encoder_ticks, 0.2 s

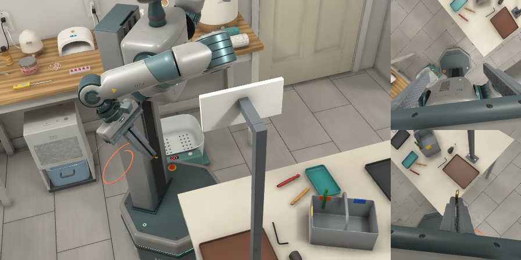R joints 126 15 61 128 61 107 -125, 229 -552 436, 45 9 -89, -33 -91 -26, 5. L joints 162 0 -109 63 -17 109 -116, 357 -67 733, 0 0 -100, 0 -100 0, 128. Torso joints 690. Camera 703 -1360 1350, -28 69 -67, 95 31 -7
3485,2223,2746,3504,2746,3265,621,5,3895,2043,803,2767,1850,3293,726,128,690

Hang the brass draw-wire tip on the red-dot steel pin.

3507,2189,2720,3511,2747,3247,674,0,3895,2043,803,2767,1850,3293,726,128,690
